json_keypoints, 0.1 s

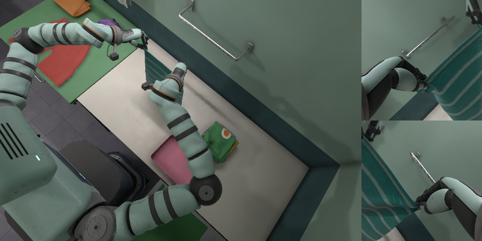R 600 -65 396, 37 7 -93, 89 24 38, 0, tips 9 39 103, 17 35 103, 3 43 107. L 600 123 383, 31 -25 -92, -92 18 -36, 0, tips 10 -38 105, 18 -41 105, 4 -43 106. Base. Camera 266 -272 1037, 29 13 -95, 65 -75 10
{"right": {"points": [555.3, -73.2, 507.1, 591.1, -67.0, 392.3, 608.9, -62.1, 399.8], "thumb": [8.7, 38.6, 103.4], "index": [17.4, 35.1, 102.8], "middle": [3.4, 43.0, 106.6]}, "left": {"points": [562.8, 153.1, 493.4, 590.4, 124.5, 379.7, 608.7, 120.9, 386.9], "thumb": [10.2, -37.6, 104.6], "index": [18.5, -41.1, 105.2], "middle": [3.6, -42.8, 105.6]}, "base": [0.0, 0.0, 0.000]}

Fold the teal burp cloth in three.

{"right": {"points": [560.1, -72.9, 502.9, 594.5, -66.7, 387.7, 612.6, -62.7, 395.0], "thumb": [17.8, 71.4, 82.6], "index": [14.0, 15.7, 89.6], "middle": [4.3, 28.2, 97.2]}, "left": {"points": [565.3, 152.2, 500.7, 595.8, 127.4, 386.9, 614.0, 123.6, 394.3], "thumb": [18.0, -73.8, 81.7], "index": [14.4, -17.1, 91.2], "middle": [4.2, -28.9, 97.9]}}
